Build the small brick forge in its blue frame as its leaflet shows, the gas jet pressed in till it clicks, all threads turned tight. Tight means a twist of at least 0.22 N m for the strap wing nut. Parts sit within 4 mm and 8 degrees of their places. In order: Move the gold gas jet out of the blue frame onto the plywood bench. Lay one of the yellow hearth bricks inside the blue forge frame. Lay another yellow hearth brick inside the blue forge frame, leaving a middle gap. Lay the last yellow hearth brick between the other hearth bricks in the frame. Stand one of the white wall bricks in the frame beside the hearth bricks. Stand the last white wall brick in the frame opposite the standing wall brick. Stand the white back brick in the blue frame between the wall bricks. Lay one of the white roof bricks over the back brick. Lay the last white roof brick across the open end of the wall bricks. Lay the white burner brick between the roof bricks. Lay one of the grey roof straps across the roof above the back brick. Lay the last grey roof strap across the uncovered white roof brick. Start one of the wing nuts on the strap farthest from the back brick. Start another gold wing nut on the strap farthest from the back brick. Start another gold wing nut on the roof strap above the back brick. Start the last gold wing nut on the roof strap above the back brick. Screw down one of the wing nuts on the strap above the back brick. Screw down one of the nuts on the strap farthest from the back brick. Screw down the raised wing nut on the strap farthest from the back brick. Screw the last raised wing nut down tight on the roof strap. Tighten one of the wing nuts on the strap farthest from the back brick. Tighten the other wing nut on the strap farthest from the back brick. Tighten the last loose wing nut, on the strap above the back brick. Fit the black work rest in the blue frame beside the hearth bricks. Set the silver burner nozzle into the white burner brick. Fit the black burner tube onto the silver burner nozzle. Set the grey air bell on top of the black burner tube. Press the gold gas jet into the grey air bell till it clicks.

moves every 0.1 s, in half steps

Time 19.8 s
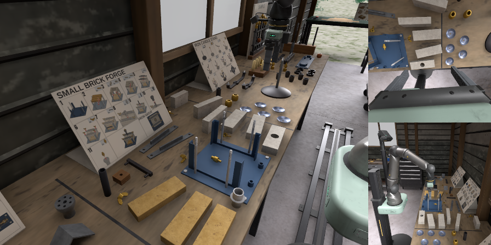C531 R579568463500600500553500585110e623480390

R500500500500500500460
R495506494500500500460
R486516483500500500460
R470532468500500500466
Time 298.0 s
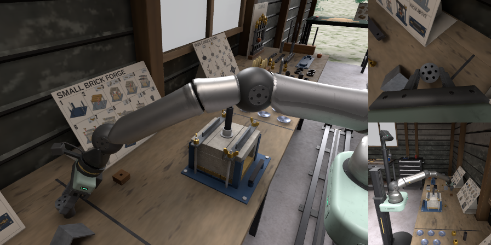C531 R417629354441578481469500595049e536552369

R501502502502500499490
R500500500500500500490
hold
hold
R504486502
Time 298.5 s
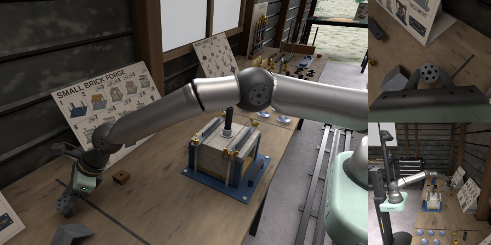C531 R417629354441579481469500595049e536552369

R514470507
R535452517
R560444528
R576442535
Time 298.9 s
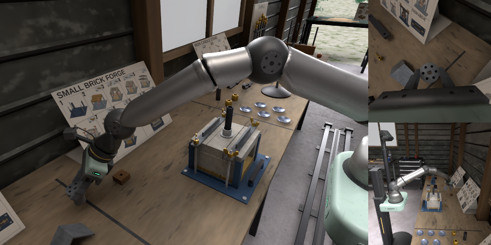C531 R427619358441578481469500595049e542537373

R583448537499498498500
R586452537
R585452538500498500500
R585452538
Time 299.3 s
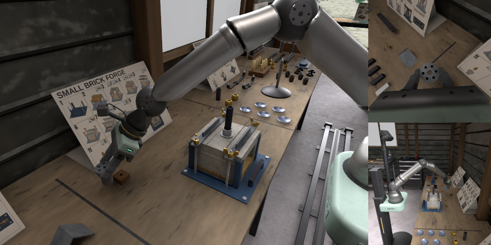C531 R446608367441578481468500595049e555516383

R585452538500498500500
R585452539
R585452539499498498500
R585452539
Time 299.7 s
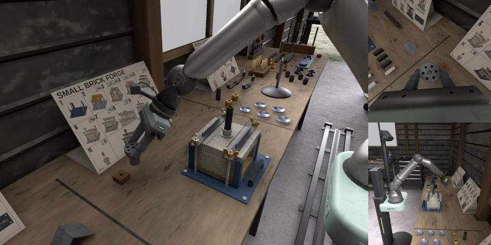C531 R465598375442579480467500595049e571502391

R583452540500498500500e581450521
R583452540
R585452538500498500500
R585452539
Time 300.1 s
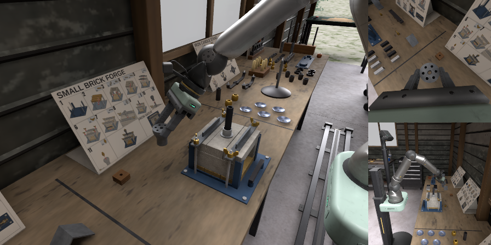C531 R484587384442579480466499594049e590491395

R583452540499498498500
R583450540
R583450540500496500500
R585450539
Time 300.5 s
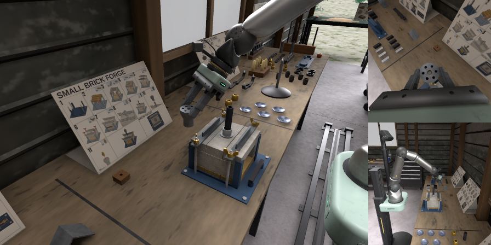C531 R502577392442579479465499594049e610484393

R583452540
R585452539
R582452538497498500500
R578452536
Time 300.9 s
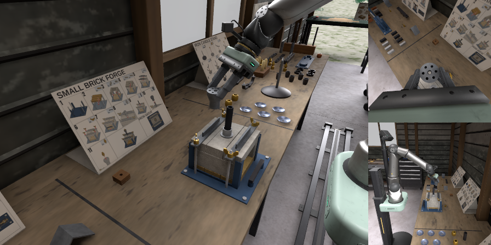C531 R521567401443579478464500593049e622478374

R571456534500498500500
R555466525
R535478517498498501500
R516494510
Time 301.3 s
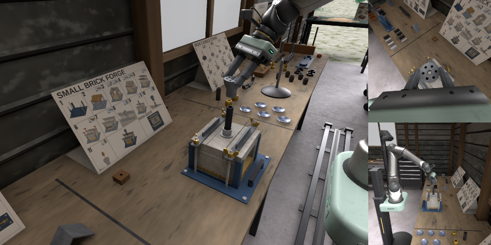C531 R531561405443579477463500593049e621478358

R505506503
hold
hold
hold
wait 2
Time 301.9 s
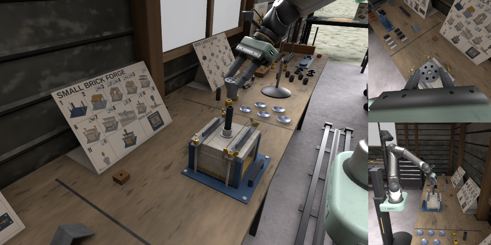C531 R532562406443579477463500593049e621478359

R500510503501500502500
R500524503
R501532502
R500534500
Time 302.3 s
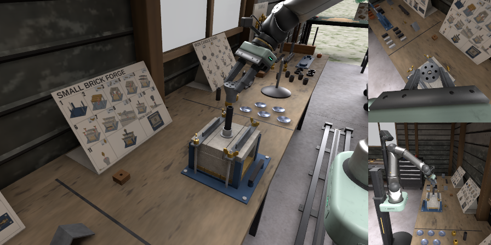C531 R532567406442579477463500593049e621478363

R500526500
R502516499
R502510499
R501508502
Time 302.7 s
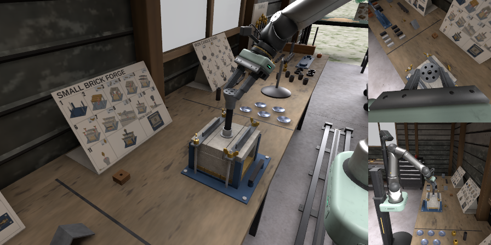C531 R532572406442579477463500593049e622478367

hold
hold
R500498500
hold
R500500500
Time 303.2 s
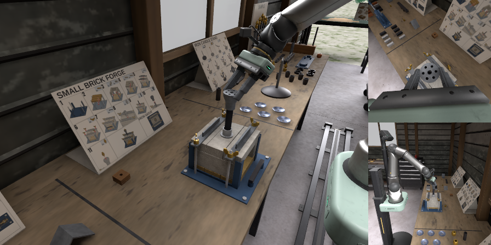C531 R532572406442579477463500593049e622478368

R500506500
R500512500
R500514500
R500514500
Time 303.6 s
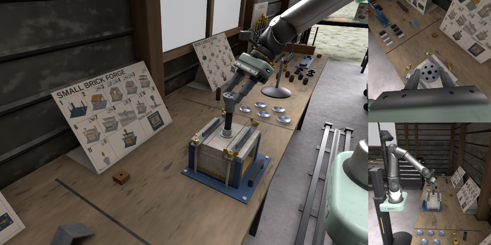C531 R532575406442579477463500593049e622478370

R500510500
R500506500
hold
hold
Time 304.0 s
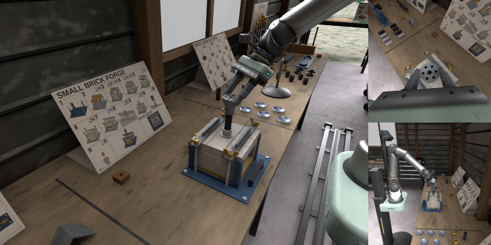C531 R532576406442578477463500593049e623478372

R500502500500500500513
hold
hold
hold
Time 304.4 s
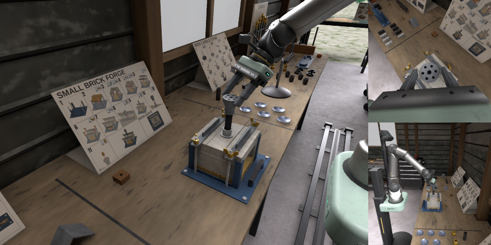C531 R532577406442578477463500593062e623478372

R500492500
R500476500
R500464500
R500458500502500499500
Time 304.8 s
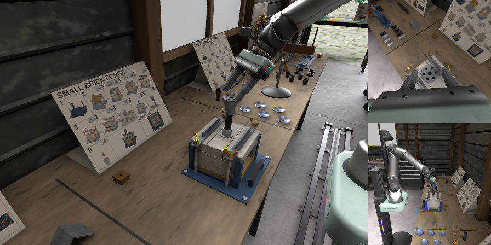C531 R532571406442579478463499593062e622478367

R491468505504500492467
R475486513507498481500
R461502522511496473500
R454508526514496467500
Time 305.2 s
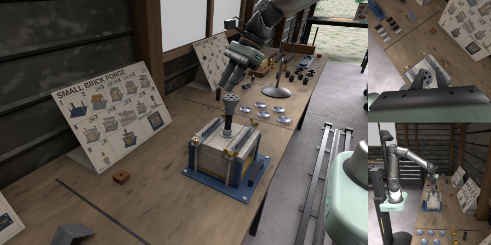C531 R527568409454587481462500592029e622478374

R451512528516498463500e464524609
R446518535519498458500
R442522536522498455500
R440526540523498452500
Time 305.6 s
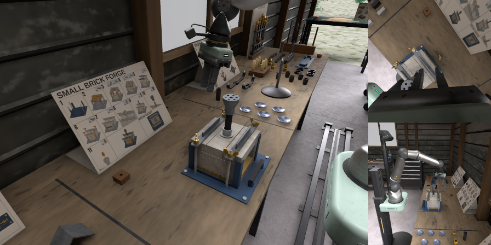C531 R514572417487599495459500591029e608486397

R440532540524498451500
R441548539523498452500
R449566533519496458500
R461584525515496469500
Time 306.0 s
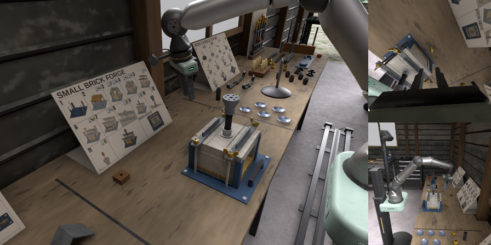C531 R502582424518598509457500590029e579504406

R476596515510498481500
R489602509505500491500
R498604504
R501604502e478540521
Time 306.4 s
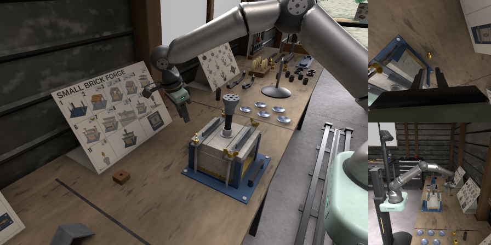C531 R499607426528595514456500590029e566516409

R500602500
R500586500
R502562499
R500538500
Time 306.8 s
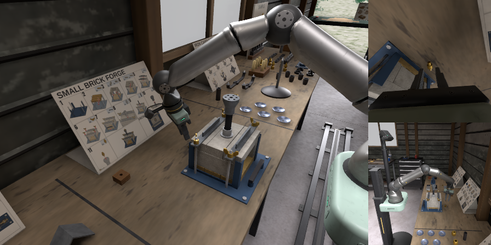C531 R499623426528595513456500590029e562524412

R498524501
R500510500
hold
hold
R500500500
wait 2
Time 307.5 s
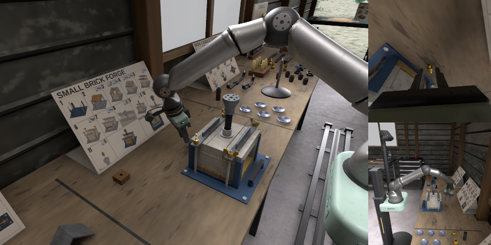C531 R499626426527595513456500590029e561526412

R504516502
R509534505
R514546507
R515548506499498498500
